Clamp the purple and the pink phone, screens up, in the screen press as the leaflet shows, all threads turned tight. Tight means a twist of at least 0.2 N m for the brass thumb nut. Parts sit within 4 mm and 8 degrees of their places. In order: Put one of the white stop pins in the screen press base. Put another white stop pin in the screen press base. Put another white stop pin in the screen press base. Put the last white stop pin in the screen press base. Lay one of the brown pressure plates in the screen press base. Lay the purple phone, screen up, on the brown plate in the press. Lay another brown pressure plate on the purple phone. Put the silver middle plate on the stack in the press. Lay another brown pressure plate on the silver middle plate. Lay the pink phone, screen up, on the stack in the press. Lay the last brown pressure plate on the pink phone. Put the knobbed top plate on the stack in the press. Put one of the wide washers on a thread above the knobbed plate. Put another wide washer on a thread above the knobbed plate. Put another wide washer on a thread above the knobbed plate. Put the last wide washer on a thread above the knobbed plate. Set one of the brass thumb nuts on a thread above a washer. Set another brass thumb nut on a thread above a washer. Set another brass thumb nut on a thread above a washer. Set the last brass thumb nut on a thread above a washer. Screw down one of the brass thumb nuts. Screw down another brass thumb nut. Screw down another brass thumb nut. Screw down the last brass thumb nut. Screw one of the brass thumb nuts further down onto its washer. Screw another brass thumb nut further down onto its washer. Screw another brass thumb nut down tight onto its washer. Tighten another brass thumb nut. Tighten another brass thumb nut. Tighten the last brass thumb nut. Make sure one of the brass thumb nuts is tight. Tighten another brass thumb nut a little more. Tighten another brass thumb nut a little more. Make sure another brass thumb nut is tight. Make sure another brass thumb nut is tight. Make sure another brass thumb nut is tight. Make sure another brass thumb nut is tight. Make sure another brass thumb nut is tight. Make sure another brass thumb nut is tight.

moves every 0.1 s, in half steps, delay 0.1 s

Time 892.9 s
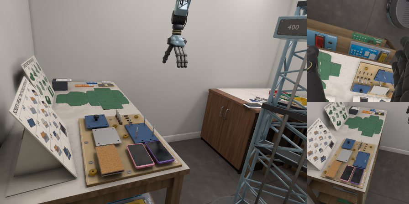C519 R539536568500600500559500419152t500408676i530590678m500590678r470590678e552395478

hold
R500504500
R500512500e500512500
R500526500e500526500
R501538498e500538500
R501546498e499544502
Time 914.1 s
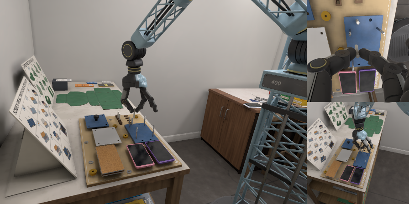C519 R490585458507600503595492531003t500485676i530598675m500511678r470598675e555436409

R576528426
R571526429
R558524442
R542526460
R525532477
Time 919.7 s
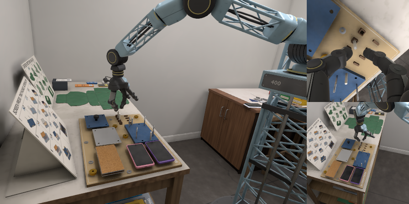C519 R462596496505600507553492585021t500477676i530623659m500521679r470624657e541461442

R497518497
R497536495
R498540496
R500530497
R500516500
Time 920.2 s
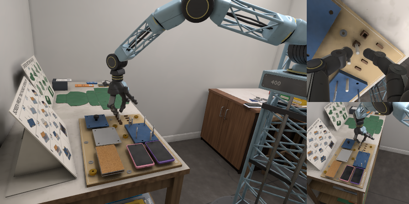C519 R461603495505600507553492585021t500477676i530623659m500521679r470624657e539466443

R500506500
hold
hold
R500498500t500502500m500497500
Rt500506500m500493500
hold
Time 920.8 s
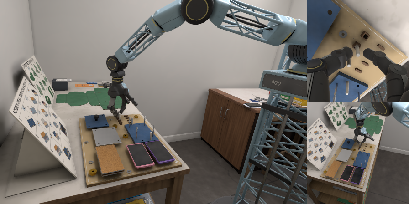C519 R461604495504600507553492584019t500478676i530623659m500520679r470624657e539466443

Rt500506500m500493500
Rt500506499m500493499
Rt500506499m500493499
Rt500501500m500498499
Rt500503499i500501499m500494497r500499501
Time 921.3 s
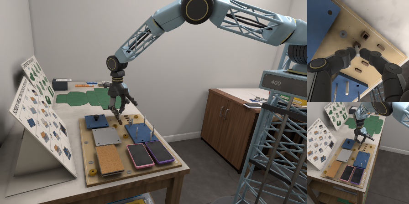C519 R461603495504600507553492584004t500485676i530623659m500512679r470624657e539466443

Rt500505497i500496503m500490495r500494505
Ri500492507r500491508
R500498500t500506497i500491507m500490496
R500484500t500506498i500493505r500492506
R501468498i500495504r500492506
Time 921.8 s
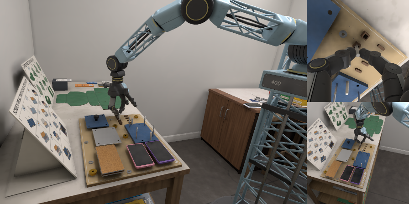C519 R461603495504600507553492584003t500485675i530615666m500511678r470617664e539466443

R505450497i500494504r500492506
R512444495500498500500i500494504r500493505
R530452483i500496502r500497502
R550468472500496497500
R571488460501494498500i500498501
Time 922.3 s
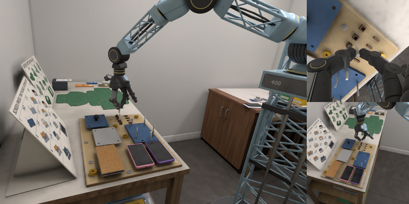C519 R464592494504600507552492585003t500485676i530606671m500511678r470607671e542455440

R584502454500492500500i500495502
R593510450500492500500
R587512453500494497500i500495502
R568516461500496497500i500494503
R546518474500496497500
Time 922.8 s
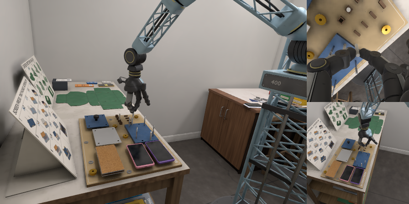C519 R486592482503600507547492588003t500485676i530600674m500511678r470605672e549439432

R524524487
R510530495
R501522498
hold
R499498502
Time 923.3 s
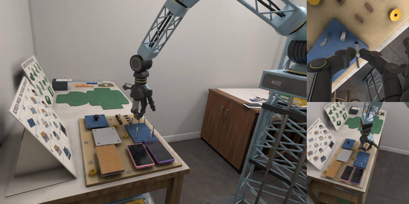C519 R493599478504600507545491589003t500485676i530595676m500511678r470605672e549440430

hold
hold
hold
R503502500
R503506500
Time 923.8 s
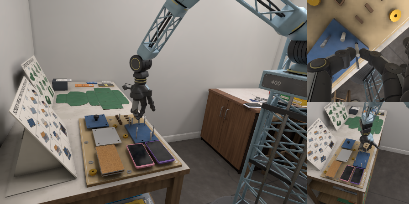C519 R493598478504600507545491589003t500485676i530595676m500511678r470605672e549440430

R502508501
R500508500500500503500
R500510500
R500510500500500500500
R500512500
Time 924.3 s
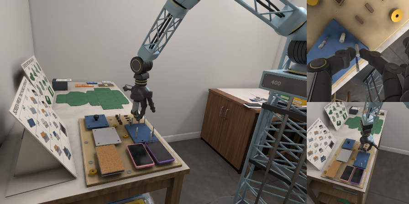C519 R493600478503600507545492589003t500485676i530595676m500511678r470605672e549441431

R500510500
R501506498
hold
hold
R500500500
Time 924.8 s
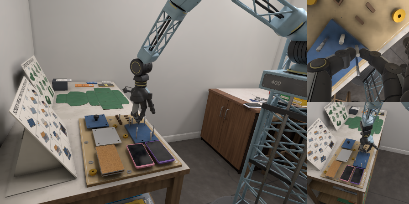C519 R493603478504600507545492589003t500485676i530595676m500511678r470605672e548442431

Rt500505499m500493498r500502499
R500502500t500502499m500498499r500501500
Rt500499500m500500499
Rm500501500
Rt500499500r500499500
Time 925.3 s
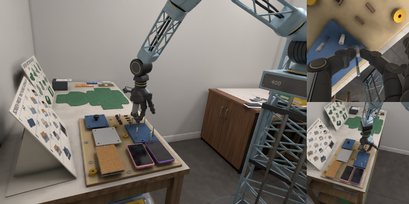C519 R493603478504600507545492589006t500484676i530595676m500513678r470605672e548442431

Rt500499500m500501500
Rt500496500m500503500
Rt500492500i500510495m500508500r500508495
Rt500494500i500517491m500507500r500516490
Rt500497500i500517490r500521485
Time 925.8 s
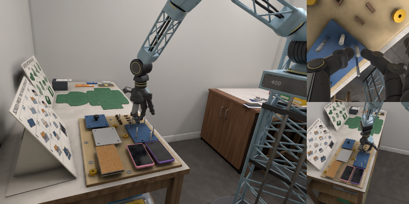C519 R493603478504600507545492589017t500478676i530603673m500519678r470606672e548442431

Rt500499500i500515490r500514490
Ri500512491r500509493
R500490500i500511491r500506495
R499472502
R489458504i500504496
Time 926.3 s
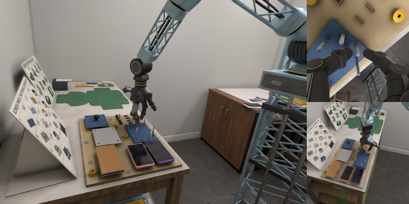C519 R493601478504600507545492589020t500477676i530621660m500521678r470622660e548442431

R471458509500502500500r500502498
R450468518500504500500i500502499
R435488524500506500500r500502498
R424502527500508500500
R416508531500508500500
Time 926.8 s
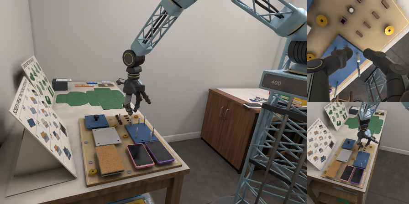C519 R479594483504600507549492587020t500477676i530625657m500521678r470622659e546445432

R420506529500506500500
R438506523500504500500
R461504514500504503500r500503497
R482500506500502503500
hold
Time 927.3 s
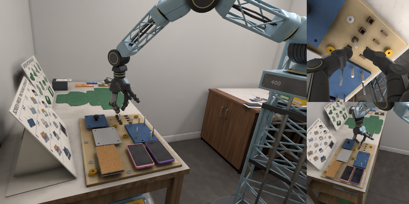C519 R465595488505600507553491585020t500477676i530625657m500521678r470622659e542457436

hold
hold
R501512498
R500524497
R500530497
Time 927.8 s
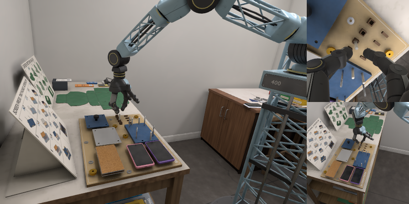C519 R465598488504600507552492585020t500477676i530625657m500521678r470622659e541459437

R500530500
R500524500r500504496
R500518500
hold
hold
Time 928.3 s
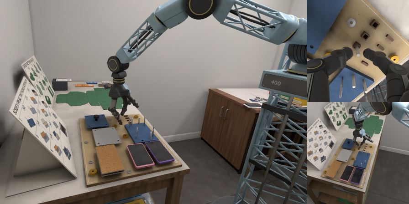C519 R464603488504600507552492585020t500477676i530625657m500521678r470622659e540463437

hold
R500500500
Rt500502500m500498500r500502498
Rt500505500m500495500
Rm500495500
Rt500505500m500495500r500503497
Rt500505500m500495500
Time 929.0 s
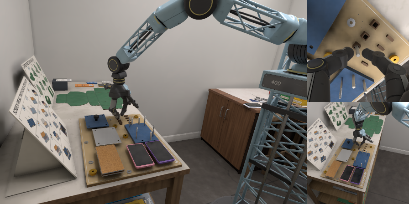C519 R464603488504600507552492585012t500481676i530625657m500517678r470621660e540463437

Rt500505500m500495500
Rt500505500m500494500
Rt500501499m500498499
Rt500503498i500498502m500494497r500503497
Rt500505497i500493506m500490495r500498501
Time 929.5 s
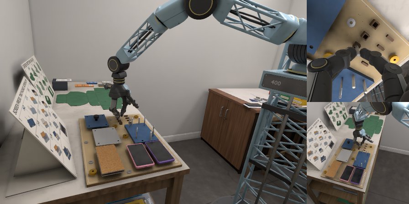C519 R464603488504600507552492585005t500485676i530625657m500513679r470620661e540463437

R500498500m500491496r500494505
R500486500i500492506r500493505
R501470498t500505498i500492506r500495504
R505452494i500492506r500496503
R510444485i500492505r500494504
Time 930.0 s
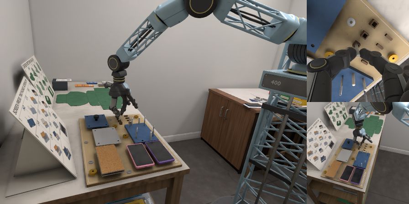C519 R465599488504600507552492585003t500485675i530614665m500512678r470612668e541458436

R522448468i500492505r500497502
R532456454i500492505
R542460439i500492505r500498501
R548462428i500492504
R553466419
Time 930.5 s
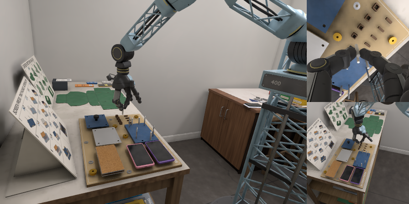C519 R472587476504600507552492585003t500485675i530602673m500512678r470607671e548442425

R557472415r500497502
R560484412i500496502r500497502
R560496412
R557504415r500499500
R555510420
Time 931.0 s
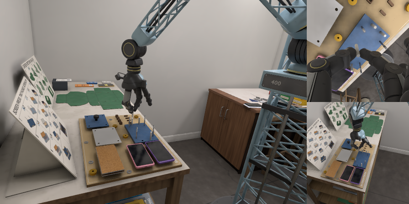C519 R488582454503600507552492585003t500485675i530595676m500512678r470603673e558430410

R548520431
R539532442r500497501
R529548457
R520558470r500496502
R510552482r500495502
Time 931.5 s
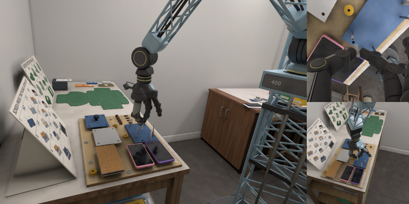C519 R499591438504600508552491585003t500485675i530595677m500512678r470600674e560431402

R505542494
R500522500
R500508500
hold
hold
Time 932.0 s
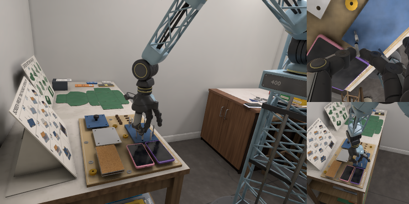C519 R500598436504600507552491585003t500485675i530595677m500512678r470595676e558435402

R502504501
R500506503
R500508503
R500506500
R500508500
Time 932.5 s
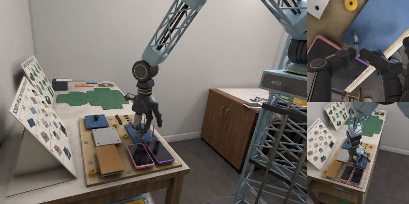C519 R500600437504600507552491585003t500485675i530595677m500512678r470595676e557436402

R500510500
R500512500
R500510500
R500506500
hold
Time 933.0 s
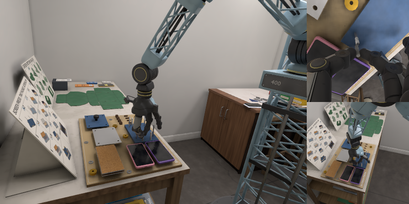C519 R500602437504600507552492585003t500485675i530595677m500512678r470595676e556438402

hold
hold
R502502501t500503499m500496498
Rt500501500m500499500
R500502500t500499500m500501500
hold
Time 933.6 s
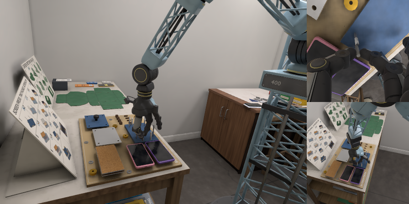C519 R500603437504600507552492585005t500485676i530595677m500513678r470595676e556438402

R500500500t500498500m500501500
hold
Rt500494500i500502499m500505500r500502499
Rt500494500i500516491m500506500r500515492
Ri500519489r500520489
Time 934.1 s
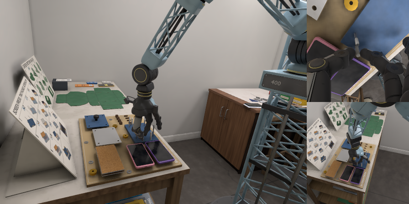C519 R500603437504600507552492585009t500483676i530595676m500515678r470595676e556438402

Ri500519488r500520488
R500498500i500515489r500515489
R500480500i500512491m500501500r500510492
R500458500r500507494
R500446500i500504496
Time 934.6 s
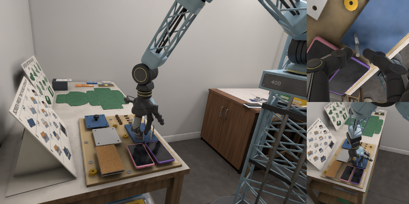C519 R500600437504600507552492585019t500478676i530622659m500520678r470622660e558435402

R501446498i500501499
R501466498i500501499r500501499
R500486500
hold
hold
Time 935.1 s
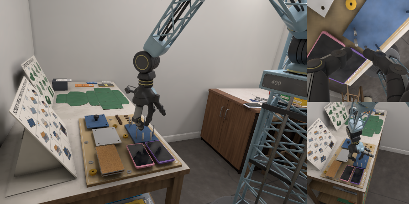C519 R500591437504600507552492585019t500478676i530625657m500521678r470624657e561430401

hold
Rt500493503i500497503m500507502r500497503
Rt500475507i500487510m500527506r500487510
Rt500450506i500478516m500544505r500478516
Rt500442499i500471517m500557499r500471517
Rt500450494i500477512m500540496r500478512
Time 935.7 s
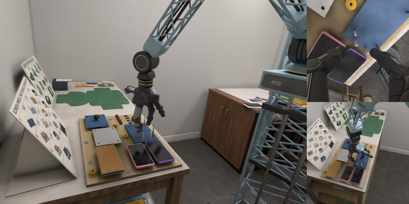C519 R500591437504600507552492585081t500448683i530610669m500552685r470610669e561430401

Rt500470493m500527494r500486506
Rm500514496
Rt500493497
Rt500498499i500498501m500501499r500498501
R497500495500492500500t500502499i500494501m500495500r500495501
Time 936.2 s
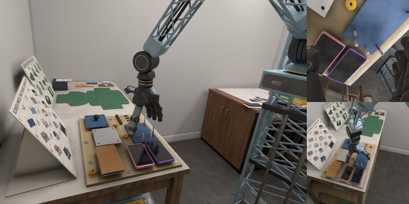C519 R500591437504600507552492585152t500409677i530591678m500590678r470591678e561430401

R492500488499480502500t500506499i500491500m500491499r500492500
R486498480499464502500t500509500i500489500m500490500r500489500
R479496472500450500500t500510499i500490499m500490499r500489499
R476496464498442499500t500509500i500490500m500490500r500490500
R474496462497438500500t500508500i500490500m500489500r500490500
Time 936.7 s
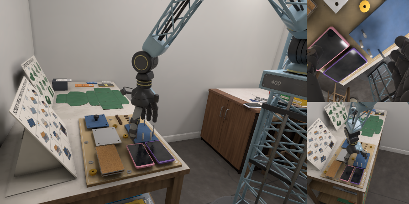C519 R497591433502600508530492595136t500418676i530578678m500578678r470578678e561429402

R475498465499436502500t500507500i500489500m500489500r500490500
R475498465499436502500t500507500i500489500m500489500r500489500
R474500462497438500500t500507500i500489500m500489500r500488500
R476502464498438499500t500508499i500489500m500495500r500488500
R476506466498438499500t500508499i500495500m500495500r500495500
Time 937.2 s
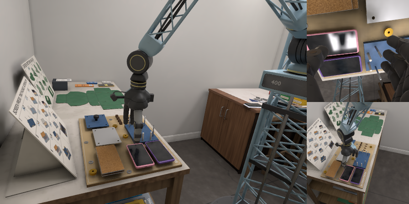C519 R490590422498600506471494596109t500429676i530562678m500561678r470563678e560429407

R476510464498438499500t500509499i500495500m500495500r500496500
R473512464497438500500t500509500m500496500r500498500
R473510464497438500500t500500501m500499500r500497500
R475510465498438499500t500499500i500499500m500499500r500499500
R476512464498436499500t500501500
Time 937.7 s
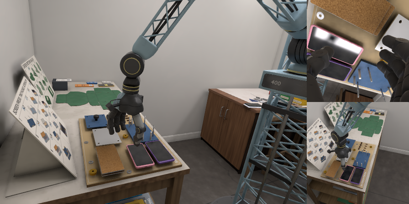C519 R482593412496600503419495559094t500438676i530555678m500555678r470555678e556433413

R473512464498436499500t500502500
R473510464498438499500t500505500i500498500m500498500r500498500
R476512464500438500500t500502500i500499500m500499500r500499500
R476512464500438500500i500500499r500499500
R475510465498440499500t500504500i500499500m500499500r500499500
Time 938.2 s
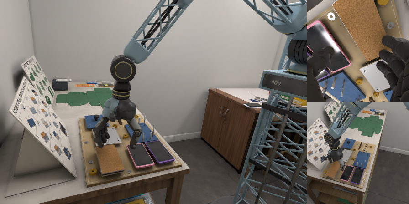C519 R475596402497600501400497502090t500440676i530554678m500554678r470554678e551440417

R476510469498444499500t500501500i500501500m500501500r500501500
R481508473500456500500t500502500
R488506480500470500500t500501500
R493502489500484500500
R498500499499494502500
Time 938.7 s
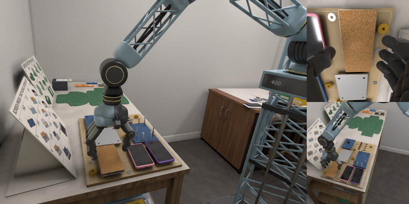C519 R471598395498600500407498464089t500442676i530554678m500555678r470554678e548445420

hold
R500498500
hold
hold
R502512501
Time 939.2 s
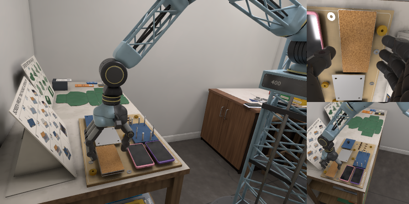C519 R470598395497600499408497461089t500443676i530554678m500555678r470554678e548445420

R503524500
R503532500
R503530500
R502524501
R500516500
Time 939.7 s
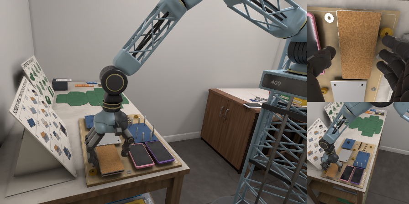C519 R471605395498600499408497461089t500443676i530554678m500555678r470554678e546449420

hold
R500502500
R500500500
hold
Rt500501500i500498500m500498500r500498500
Rt500505500i500495500m500495500r500495500
Rt500508500i500491500m500491500r500491500
